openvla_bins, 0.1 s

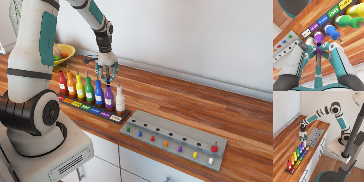R -142 -64 1093, 1 83 56, 46 -50 73, 21, tips 0 -18 146, 18 -6 146, 11 15 145, -11 15 145, -17 -5 145. Base. Camera 774, -1 -82 -57

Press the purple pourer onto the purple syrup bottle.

128 128 128 128 128 128 9 128 128 128 128 128 128 128 128 128 128 128 128 128 128 128 128 128 128
